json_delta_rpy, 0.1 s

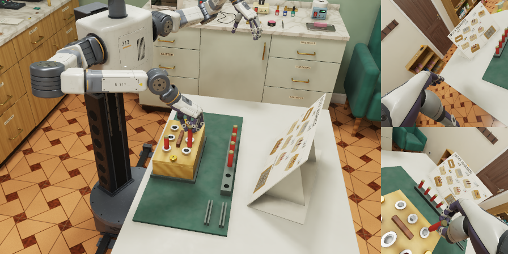R 556 -161 1065, 1 0 -100, 74 67 1, 10, tips 15 34 124, 24 59 125, 6 59 125, -10 41 57, -22 41 52. L 403 425 1193, 0 0 -100, -100 0 0, 96, tips 15 12 123, 21 -106 124, 4 -106 125, -13 -107 122, -28 -104 102. Base. Camera 1189 -981 1810, -50 64 -58, 78 62 2

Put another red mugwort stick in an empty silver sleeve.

{"right": {"position": {"x": -2.6, "y": -0.9, "z": -3.8}, "grip": 0.00}}
